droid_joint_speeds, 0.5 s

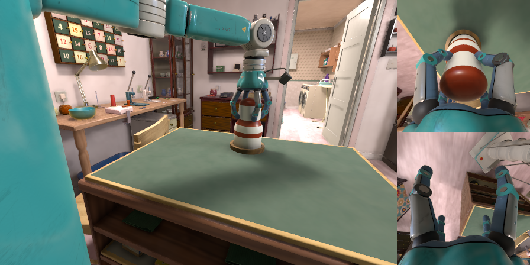R joints 95 73 -63 122 116 -98 -17, 347 -236 1240, 0 0 -100, 0 100 0, 126, tips 0 -73 123, 72 0 123, 0 72 123, -72 0 123. L joints 82 62 -82 65 -80 84 -102, 563 413 1091, 0 0 -100, -50 -86 0, 56, tips 0 34 122, 34 0 123, 0 -35 123, -35 0 122. Torso joints 561. Base. Head 54 17. Camera 131 76 1201, 56 77 -30, 81 -59 0

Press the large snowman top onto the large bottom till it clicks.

[0.00, 0.00, 0.00, 0.00, 0.00, 0.00, 0.00, 0.00, 0.000, 0.000, 0.000, 0.000, 0.000, 0.000, 0.000, 0.000, 0.000, 0.000, 0.000, 0.000, -0.01, 0.00, 0.00, 0.01, 0.00, -0.01, 0.00, 0.48, 0.000, 0.061, 0.021, 0.082, 0.000, 0.035, 0.000, -0.083, 0.035, -0.081, 0.000, 0.033, 0.000, 0.000, 0.000, 0.000, 0.00, 0.00]
